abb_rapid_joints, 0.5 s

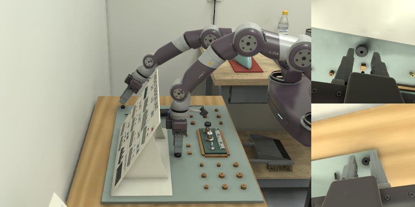R joints 10 69 10 43 16 23 -23, 739 -289 58, 57 1 -82, -1 -100 -1, 27. L joints -12 39 28 73 -1 39 13, 515 91 53, 1 0 -100, 0 -100 0, 34. Torso joints 704. Base. Camera 604 1219 781, -1 -90 -44, -100 1 0
T_ROB_R: MoveAbsJ [10.4,68.9,10.4,43.4,16.2,23.4,-22.5], vmax, fine, tool0;
T_ROB_R: g_MoveTo 26.5;
T_ROB_L: MoveAbsJ [-12.3,38.8,27.7,73.5,-0.6,39.3,12.9], vmax, fine, tool0;
T_ROB_L: g_MoveTo 34.3;
Set_torso [704.4];
Set_base [0.0,0.0,0.0];

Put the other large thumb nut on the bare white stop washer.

T_ROB_R: MoveAbsJ [10.6,71.1,9.3,41.0,16.0,23.8,-23.7], vmax, fine, tool0;
T_ROB_L: MoveAbsJ [-12.3,38.9,27.6,73.4,-0.6,39.4,12.9], vmax, fine, tool0;
Set_base [0.0,-0.1,0.0];
